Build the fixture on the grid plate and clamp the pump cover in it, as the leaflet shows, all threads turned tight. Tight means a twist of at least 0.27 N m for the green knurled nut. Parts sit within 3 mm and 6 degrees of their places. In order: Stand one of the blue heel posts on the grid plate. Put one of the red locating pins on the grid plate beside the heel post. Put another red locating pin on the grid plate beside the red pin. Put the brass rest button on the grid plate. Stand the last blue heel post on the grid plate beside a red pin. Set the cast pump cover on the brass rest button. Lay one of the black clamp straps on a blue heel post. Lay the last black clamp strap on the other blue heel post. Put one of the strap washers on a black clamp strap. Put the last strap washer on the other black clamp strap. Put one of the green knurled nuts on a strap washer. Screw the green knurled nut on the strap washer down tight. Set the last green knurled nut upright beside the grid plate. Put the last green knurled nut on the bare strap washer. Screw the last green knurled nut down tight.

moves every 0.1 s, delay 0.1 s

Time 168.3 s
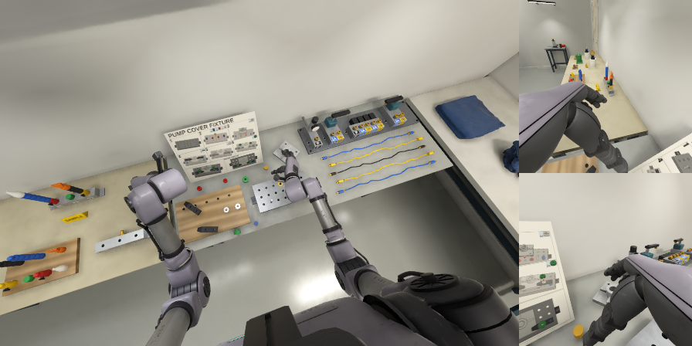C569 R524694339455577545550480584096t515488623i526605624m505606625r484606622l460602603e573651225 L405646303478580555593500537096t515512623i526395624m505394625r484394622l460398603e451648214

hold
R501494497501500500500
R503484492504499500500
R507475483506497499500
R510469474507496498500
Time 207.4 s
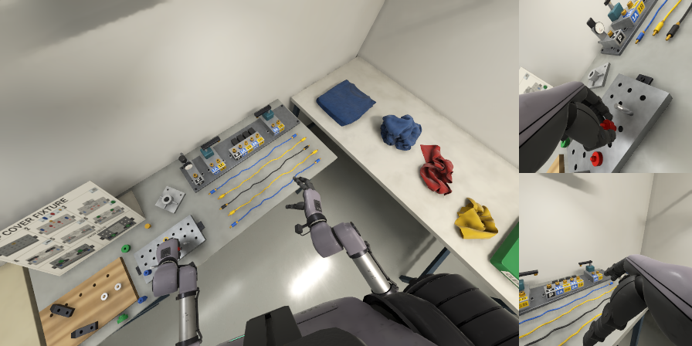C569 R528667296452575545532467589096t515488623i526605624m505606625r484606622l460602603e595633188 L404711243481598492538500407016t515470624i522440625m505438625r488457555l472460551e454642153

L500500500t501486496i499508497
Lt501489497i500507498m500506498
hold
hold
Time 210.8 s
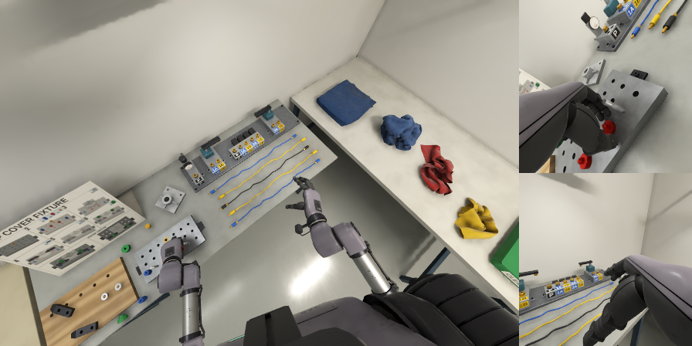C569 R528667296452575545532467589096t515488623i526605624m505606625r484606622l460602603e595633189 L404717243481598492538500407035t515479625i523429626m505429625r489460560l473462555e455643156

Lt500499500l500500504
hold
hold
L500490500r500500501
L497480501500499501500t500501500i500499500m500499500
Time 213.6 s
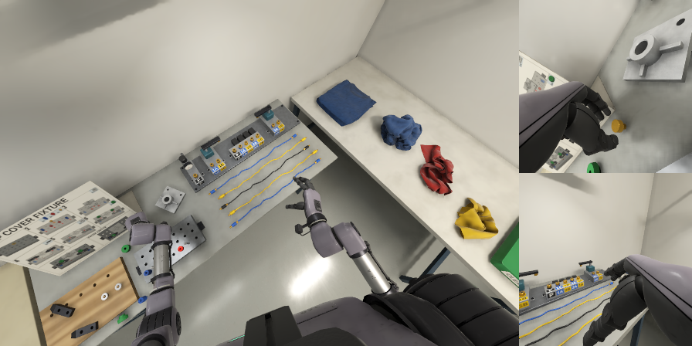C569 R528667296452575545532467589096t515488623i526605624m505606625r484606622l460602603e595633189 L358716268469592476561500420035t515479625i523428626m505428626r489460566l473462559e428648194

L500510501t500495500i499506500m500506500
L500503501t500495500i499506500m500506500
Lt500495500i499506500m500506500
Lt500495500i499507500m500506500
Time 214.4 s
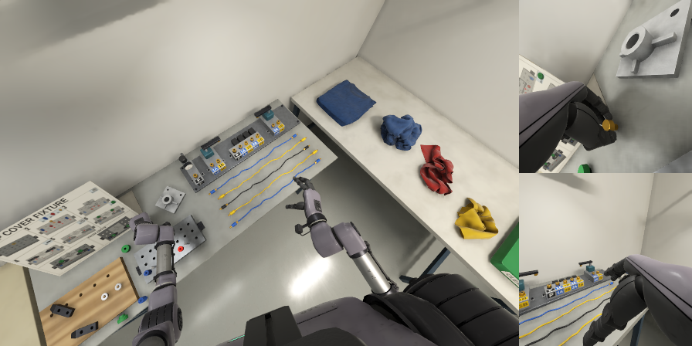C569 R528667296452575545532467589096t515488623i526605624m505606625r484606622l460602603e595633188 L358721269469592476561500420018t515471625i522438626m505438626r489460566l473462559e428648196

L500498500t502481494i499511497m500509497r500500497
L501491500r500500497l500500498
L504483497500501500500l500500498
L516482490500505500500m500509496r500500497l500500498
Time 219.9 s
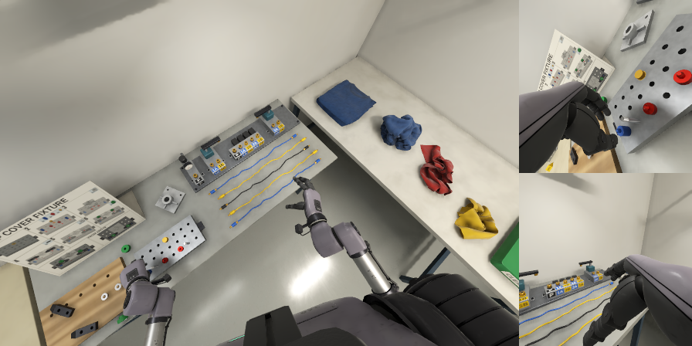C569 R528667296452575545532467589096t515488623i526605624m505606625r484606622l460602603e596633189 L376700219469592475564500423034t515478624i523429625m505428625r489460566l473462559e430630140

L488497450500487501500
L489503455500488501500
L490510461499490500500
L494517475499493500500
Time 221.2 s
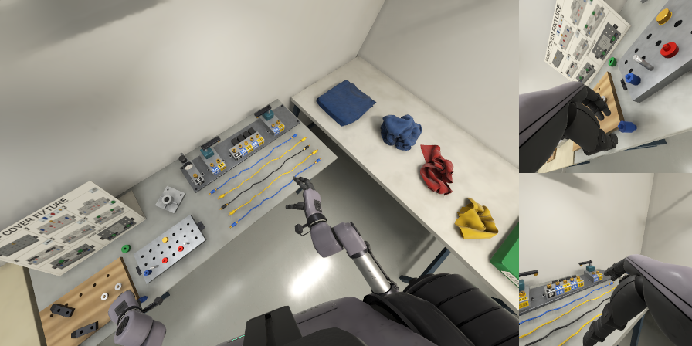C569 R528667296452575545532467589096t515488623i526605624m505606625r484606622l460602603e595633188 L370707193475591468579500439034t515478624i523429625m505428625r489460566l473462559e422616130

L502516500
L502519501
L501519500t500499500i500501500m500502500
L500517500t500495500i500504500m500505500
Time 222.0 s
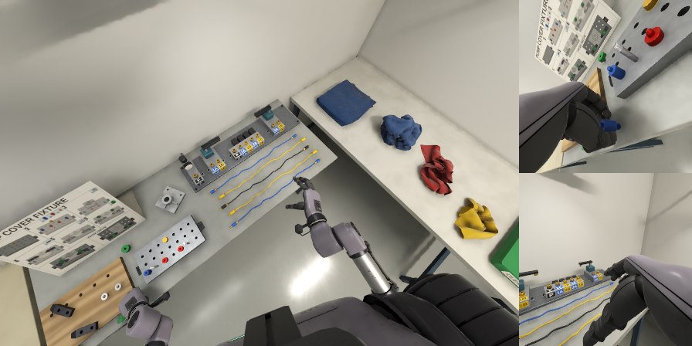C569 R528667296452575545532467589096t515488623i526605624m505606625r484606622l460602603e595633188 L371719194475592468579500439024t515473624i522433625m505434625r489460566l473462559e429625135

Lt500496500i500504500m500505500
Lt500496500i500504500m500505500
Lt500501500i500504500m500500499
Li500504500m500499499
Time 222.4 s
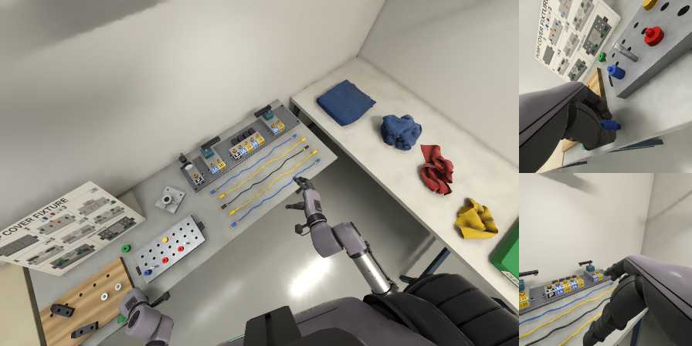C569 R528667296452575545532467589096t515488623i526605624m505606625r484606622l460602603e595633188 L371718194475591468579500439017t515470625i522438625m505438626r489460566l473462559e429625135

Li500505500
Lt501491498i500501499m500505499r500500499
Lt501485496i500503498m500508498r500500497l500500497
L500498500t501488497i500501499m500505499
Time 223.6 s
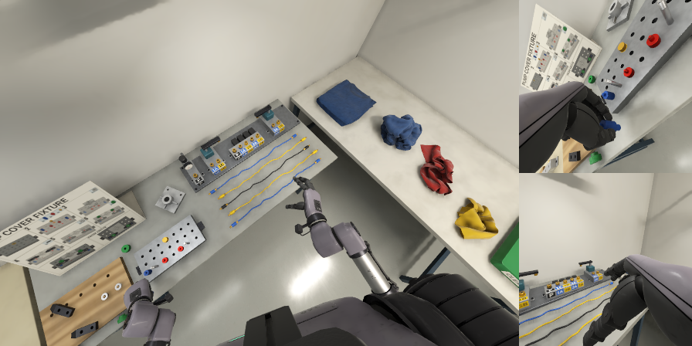C569 R528667296452575545532467589096t515488623i526605624m505606625r484606622l460602603e595633188 L384706203478591465561485422014t515468624i522440624m505438625r489460558l473462553e430621131

L527493526498518494500
L527493529499519495500r500499499l500499499
L526493529501520496500
L524493529502519496500
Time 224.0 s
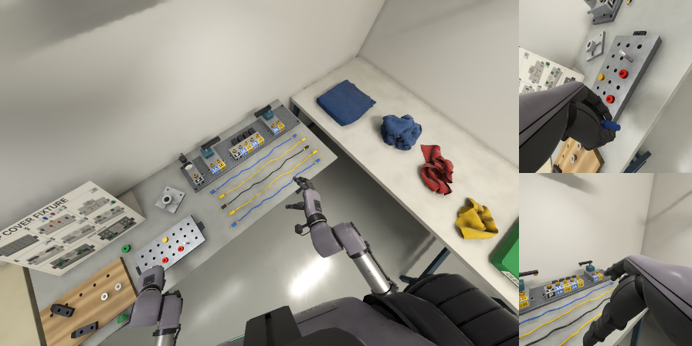C569 R528667296452575545532467589096t515488623i526605624m505606625r484606622l460602603e595633188 L396703215476592469536479409014t515468624i522441624m505438625r488458556l472461552e438627134

L523493530502519497500
L522494531504519499500
L522494531505519500500
L521494531506519501500
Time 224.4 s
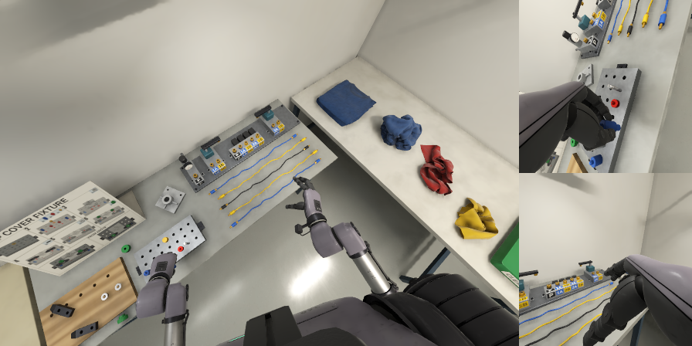C569 R528667296452575545532467589096t515488623i526605624m505606625r484606622l460602603e595633188 L406701229471594481508483402014t515468624i522441624m505438625r488458556l472460551e448633140

L519494531506519502500
L519494531507519502500
L518494531508518503500
L517497530509517504500
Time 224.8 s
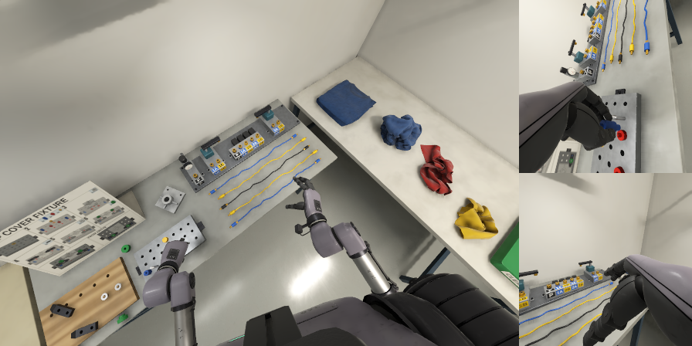C569 R528667296452575545532467589096t515488623i526605624m505606625r484606622l460602603e595633188 L414698243466594499481492402014t515468624i522441624m505438625r488458556l472460551e457638148

L515512527508515503500
L511527521506512502500
L506531511503506502500
L502527503501502501500i500505498m500512494r500499500l500499499
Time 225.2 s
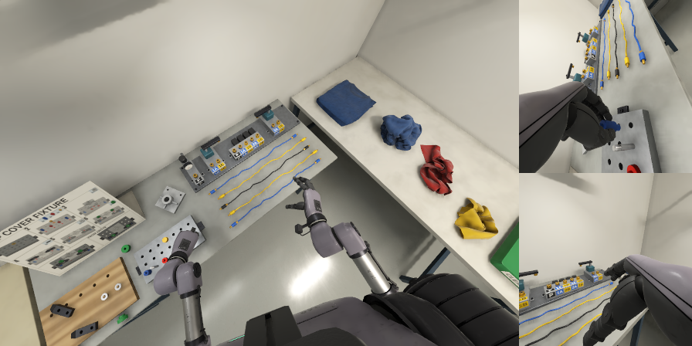C569 R528667296452575545532467589096t515488623i526605624m505606625r484606622l460602603e595633188 L419705254463591515462500407014t515468624i522441624m505438625r488458556l472460551e462642155

L501516500
hold
hold
hold
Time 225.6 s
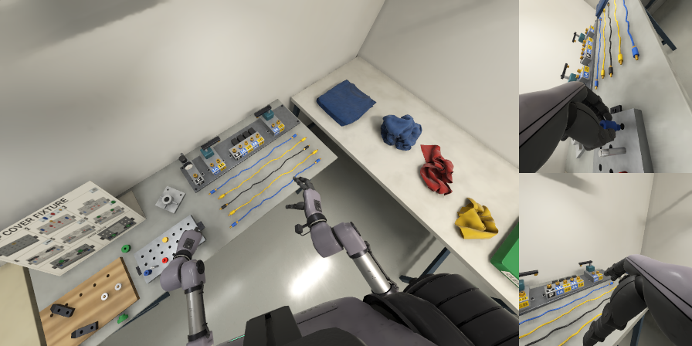C569 R528667296452575545532467589096t515488623i526605624m505606625r484606622l460602603e595633188 L420711254462591516462500408014t515468624i522441624m505439625r488457556l472460551e462643157

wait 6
L501502500
L502503500
L502504500
L501504500
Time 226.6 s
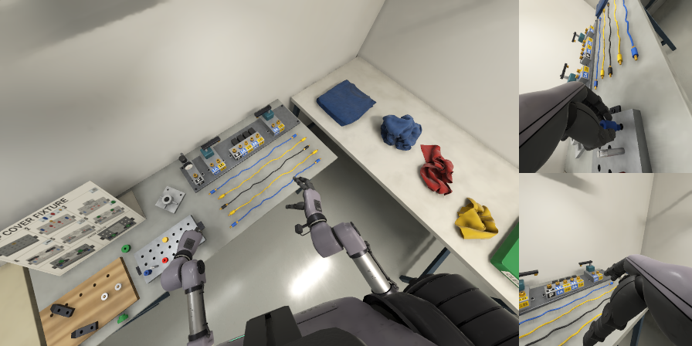C569 R528667296452575545532467589096t515488623i526605624m505606625r484606622l460602603e595633189 L420711254462591516462500408014t515468624i522441624m505439625r488457556l472460550e462643157

L500504500
L500504499
L500503499
hold
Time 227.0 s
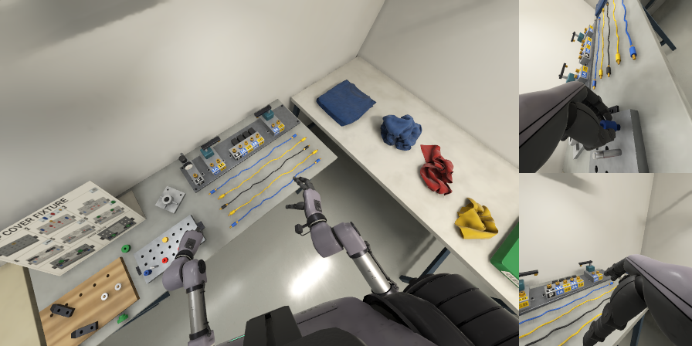C569 R528667296452575545532467589096t515488623i526605624m505606625r484606622l460602603e595633188 L420713254462591516462500408014t515469624i522441624m505439625r488457556l472460550e462643158

hold
hold
L500502500
L500505500t501487496i500503499m500510495
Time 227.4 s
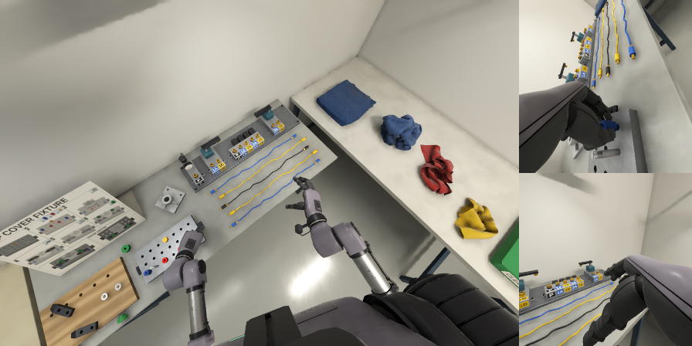C569 R528667296452575545532467589096t515488623i526605624m505606625r484606622l460602603e595633188 L420714254462591516462500408014t515468624i522441624m505439625r488457556l472460550e462643158

L500507500t500496499i500501500m500503499
L500506500t500501500i500499500m500499500
L500503500
Li500499500m500499500
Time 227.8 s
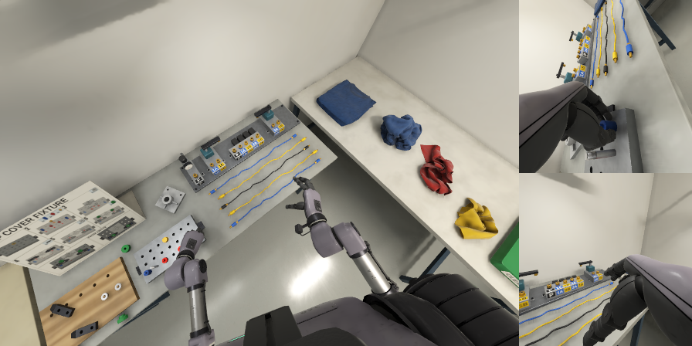C569 R528667296452575545532467589096t515488623i526605624m505606625r484606622l460602603e595633188 L420716254462591516462500408017t515470624i522440624m505437625r488457556l472460550e462643158

Lt500501500i500499500m500499500
Lt500503500i500497500m500497500
Lt500507500i501492501m500492500r500501503l500501502
Lt500506500m500494500r500501505l501502505
Lr500501505l501503506
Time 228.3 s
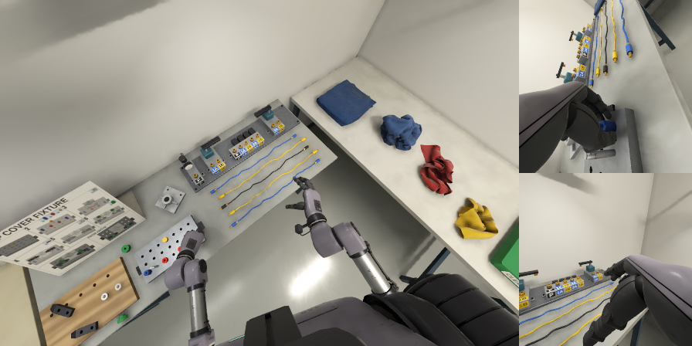C569 R528667296452575545532467589096t515488623i526605624m505606625r484606622l460602603e595633189 L420716254462591516462500408027t515475624i522434625m505432625r488458558l472460551e462643158

Lt500501500i500498500r500501505l501502506
Li500499500r500501504
Li500499500r500502504l500500503
hold
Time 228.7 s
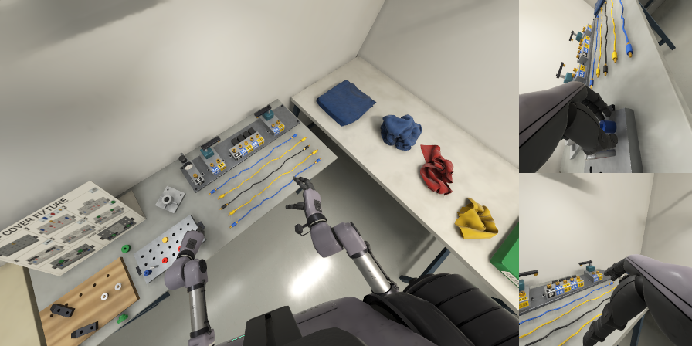C569 R528667296452575545532467589096t515488623i526605624m505606625r484606622l460602603e595633188 L420716254462591516462500408032t515477624i522431625m505430625r489459564l473463558e462643158

hold
L500488500r500500501
L499475501t500501500i500498500m500498500
L496464505500497500500t500505500i501494500m500495500
L491458510500494500500t500508500i501491500m500492500
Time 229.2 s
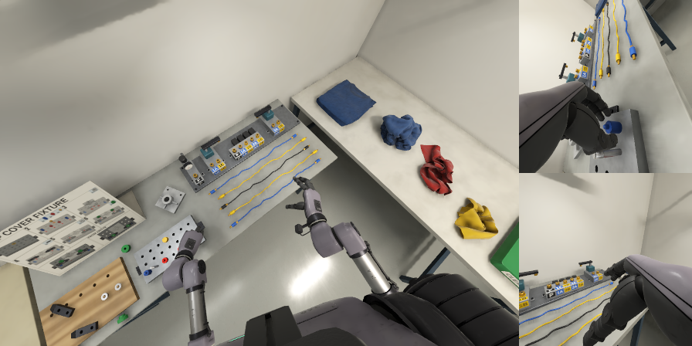C569 R528667296452575545532467589096t515488623i526605624m505606625r484606622l460602603e595633189 L420711254462591516462500408032t515477624i523430625m505429625r489460566l473463559e463643157

L483469519500488499500t500511500i501489500m500490500
L476487526500483499500t500511500i501490500m500489500
L474499530500482500500
L475503531500481500500
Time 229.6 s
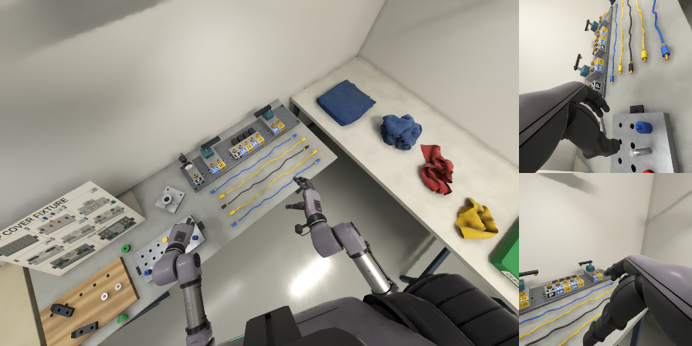C569 R528667296452575545532467589096t515488623i526605624m505606625r484606622l460602603e595633189 L414699261461592509477500403054t515488624i524418625m505419626r489460566l473463559e462645163

L475505530500481500500m500499500
L474505530500481500500
L473505530500481500500
L474505530500482500500
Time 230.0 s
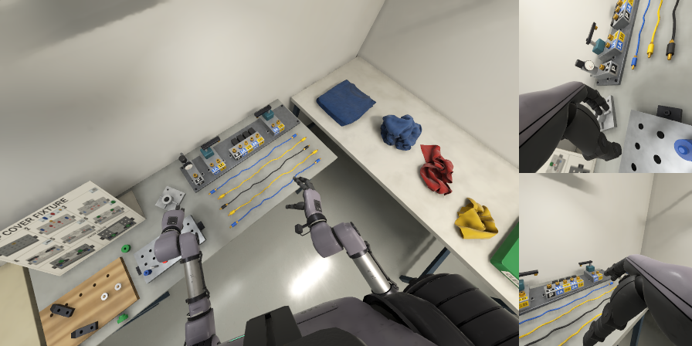C569 R528667296452575545532467589096t515488623i526605624m505606625r484606622l460602603e595633188 L402701274461592498505500400062t515492624i524415625m505415626r489460566l473463560e457650179

L474505531500481500500
L474505530500481500500
L473505530500481500500
L473504529500482500500
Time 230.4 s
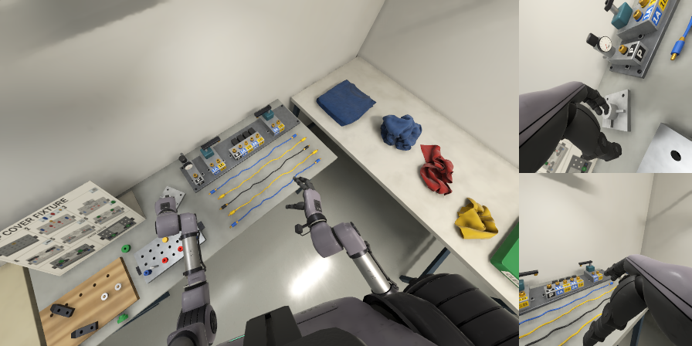C569 R528667296452575545532467589096t515488623i526605624m505606625r484606622l460602603e595633188 L391703286464592487533500406062t515492624i524415625m505415626r489460566l473463560e451651197

L474504529500482500500
L476506528501483499500
L482511521501487499500
L490515510500493500500
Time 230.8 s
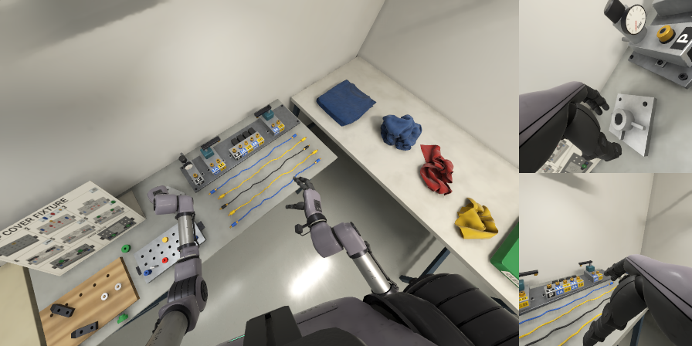C569 R528667296452575545532467589096t515488623i526605624m505606625r484606622l460602603e595633188 L380705298469593479557500418062t515492624i524415625m505415626r489460566l473463560e443647216

L497512503
hold
hold
hold
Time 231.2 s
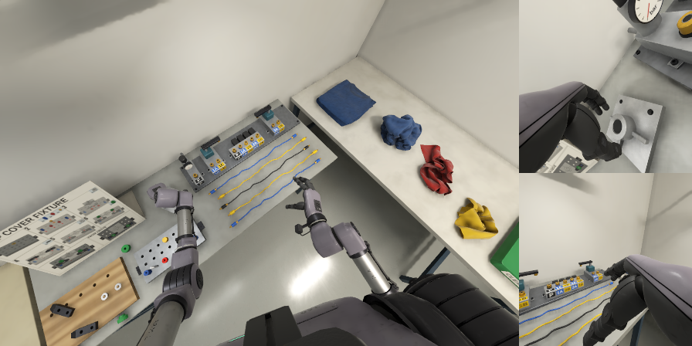C569 R528667296452575545532467589096t515488623i526605624m505606625r484606622l460602603e595633188 L377709301471593476562500422062t515492624i524415625m505415626r489460566l473463560e440645222

hold
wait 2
L500509500500499500500
L500518500t500498500i500502500m500502500
L500521500t500495500i499505500m500505500
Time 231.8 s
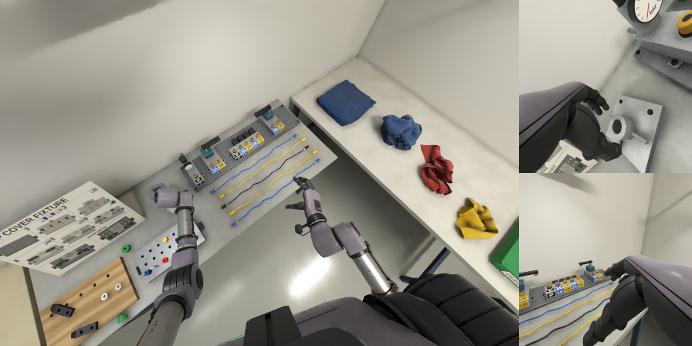C569 R528667296452575545532467589096t515488623i526605624m505606625r484606622l460602603e595633189 L377711301471593476562500422062t515492624i524415625m505415626r489460566l473463560e440645222

L500518499t500495500m500505500
L500511500t500495500i500505500m500505500
Lt500496500i500505500m500505500
Lt500496500i500505500m500505500
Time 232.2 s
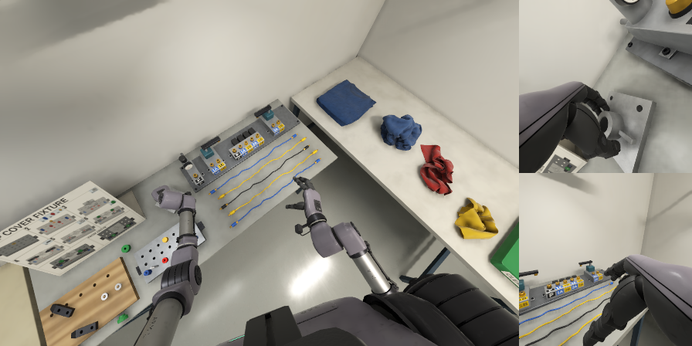C569 R528667296452575545532467589096t515488623i526605624m505606625r484606622l460602603e595633188 L378718301471593476563500422052t515487624i523420625m505420626r489460566l473463560e439644225

Lt500496500i500505500m500506500
Lt500496500i500505500m500505500
Lt500496500i500499500m500501500
L500501499t500495500i500503500m500504499
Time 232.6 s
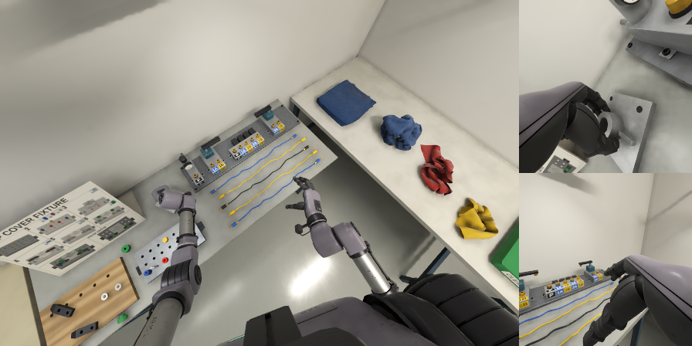C569 R528667296452575545532467589096t515488623i526605624m505606625r484606622l460602603e595633188 L377718301471593477563500422044t515483624i523425625m505425626r489460566l473463560e439644225

Lt501481496i499509498m500510496r500500498l500500498
Lt503469491i499517496m500517494r500500497
Lt503466489i499518496m500518494l500500497
Lt503465489i498519496m500520494r500500497
Lt503466489r500500497l500500498
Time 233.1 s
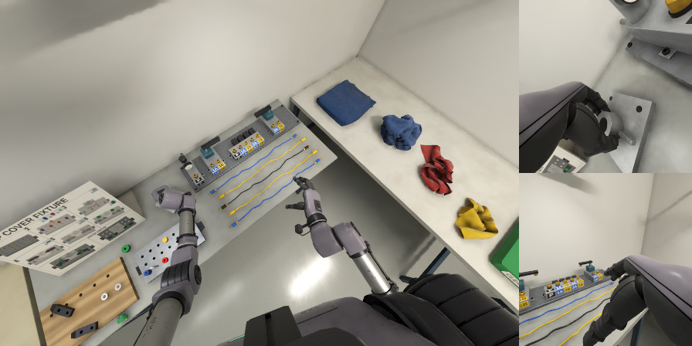C569 R528667296452575545532467589096t515488623i526605624m505606625r484606622l460602603e595633188 L377718301471593476563500422039t515480624i523426625m505425625r489460563l473463557e439644225

Ll500500498
Lr500500497l500500498
L500499499
L500490498500501501500r500499497l500499498
L500481496500504501500t502469490i499517496m500518494l500499498
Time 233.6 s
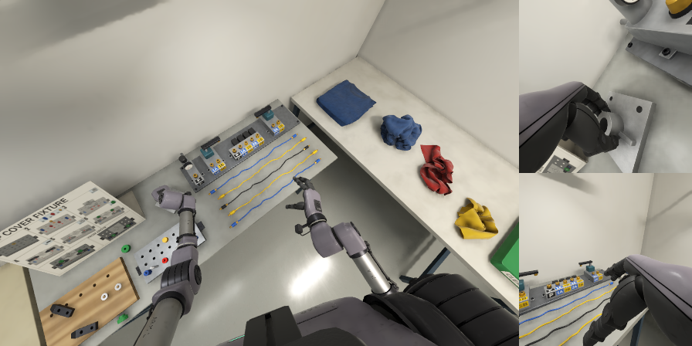C569 R528667296452575545532467589096t515488623i526605624m505606625r484606622l460602603e595633188 L377718301471593476563500422039t515480624i523426625m505426626r489460559l473463554e439644225

L501480493501510500500t503467489i499518495r500499498l500499498
L502484487500515500500t503465488m500519493r500499498l500499498
L504490482500518500500
L504492483500519500500r500499499l500499499
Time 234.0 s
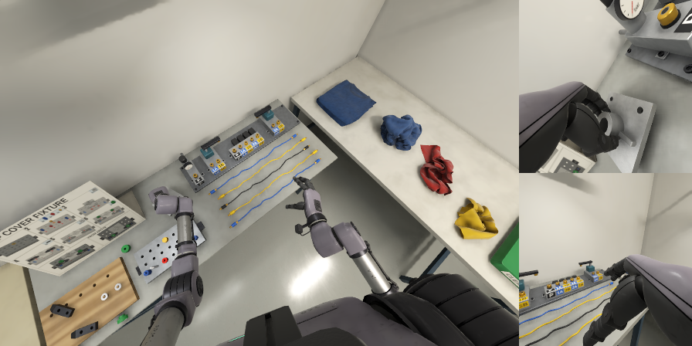C569 R528667296452575545532467589096t515488623i526605624m505606625r484606622l460602603e595633189 L378712297468593480552500415039t515481624i523427625m505426626r488459557l473461552e440648215

L503493483500519500500
L502493483500518500500
L503493483500518500500
L503493482500519500500
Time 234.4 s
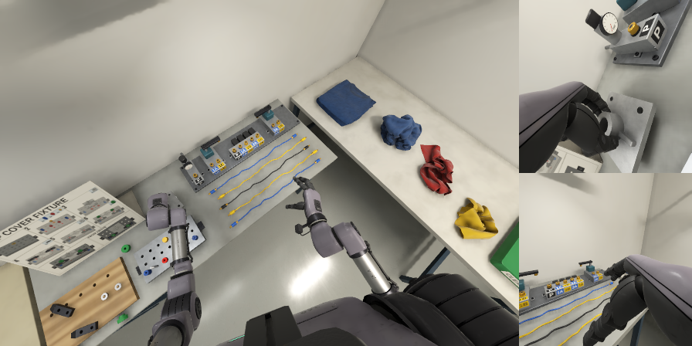C569 R529667296452575545532467589096t515488623i526605624m505606625r484606622l460602603e595633189 L380709290464593490526500404039t515481624i523427625m505426626r488458556l472460551e439650201

L503493482500519500500
L502494482500519500500
L502494483500518500500
L502493482500518500500
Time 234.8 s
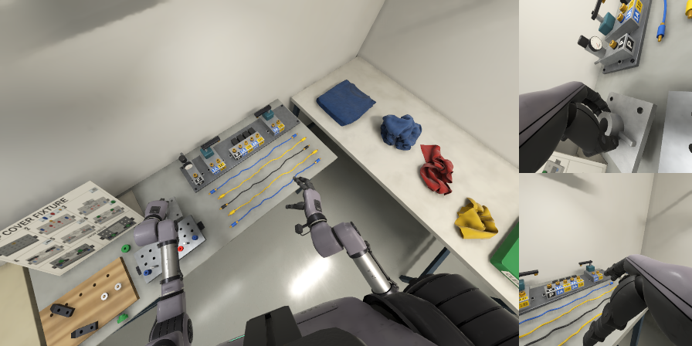C569 R533668294452575545531467589096t515488623i526605624m505606625r484606622l460602603e601634187 L386708279462593500499500400039t515481624i523427625m505426626r488458556l472460551e440651185

L502493482500518499500
L502493482500519499500
L502493482500519500500
L502494482500519500500
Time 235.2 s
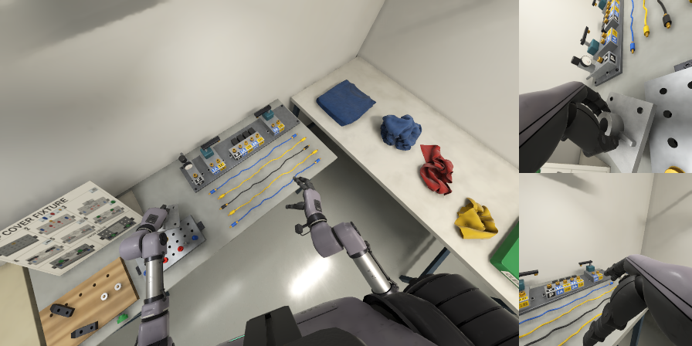C569 R528667296452575545532467589096t515488623i526605624m505606625r484606622l460602603e595633189 L383705275464593511471500404039t515481624i523427625m505426626r488458556l472460551e426646176

L502494482500518499500
L501493482500518499500
L501493482499519500500
L501494482499519500500
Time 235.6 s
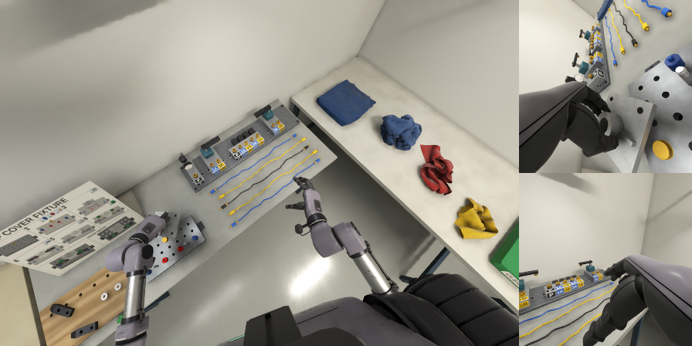C569 R528667296452575545532467589096t515488623i526605624m505606625r484606622l460602603e595633189 L384702268468593521446500416039t515481624i523427625m505426626r488458556l472460551e415639166

L502494482500519499500
L501494482500518499500
L501494481499519500500
L501494482499519500500
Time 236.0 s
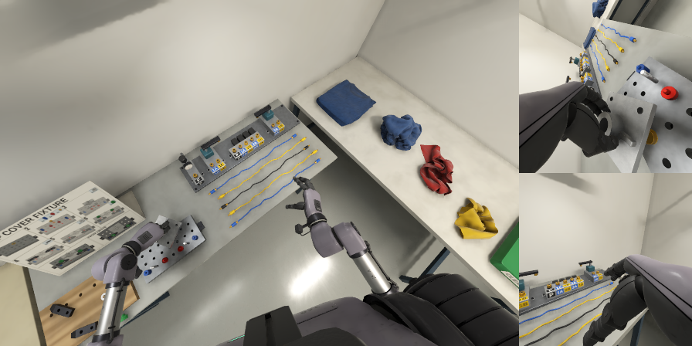C569 R528667296452575545532467589096t515488623i526605624m505606625r484606622l460602603e595633189 L386700260475593529425500434039t515481624i523427625m505426626r488458556l472460551e404629161

L501493482500519499500
L500493483500518499500
L500493482500518500500
L501495482500518500500
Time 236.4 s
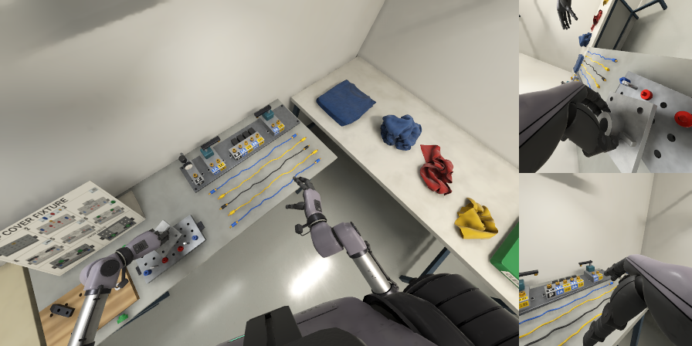C569 R528667296452575545532467589096t515488623i526605624m505606625r484606622l460602603e595633189 L387698253484593534409500458039t515481624i523427625m505426626r488458556l472460551e394620158

L502500483499518500500
L501506485499517500500
L501514492500510499500
L500519497
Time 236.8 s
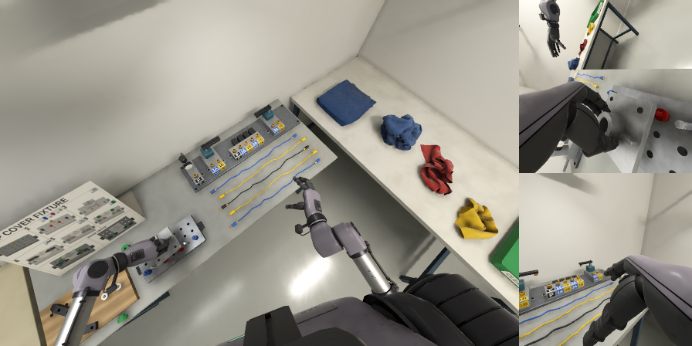C569 R528667296452575545532467589096t515488623i526605624m505606625r484606622l460602603e595633189 L388698246493593537401499483039t515481624i523427625m505426626r488458556l472460551e391617159

L500513500
L500504500499500501500
hold
hold
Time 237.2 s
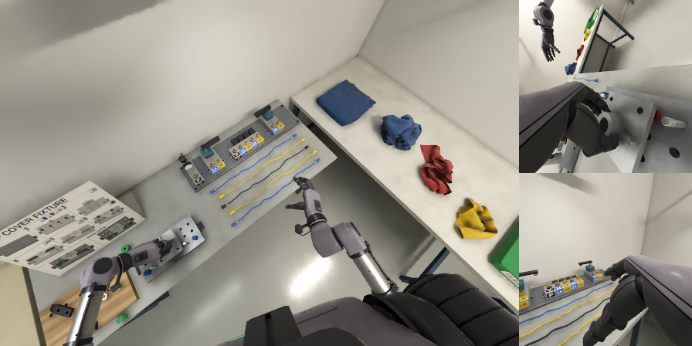C569 R529667296452575545532467589096t515488623i526605624m505606625r484606622l460602603e595633188 L388704245495593538401500486039t515481624i523427625m505426626r488458556l472460551e395622161

hold
hold
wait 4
L498499500498500499500
L498499500496500498500
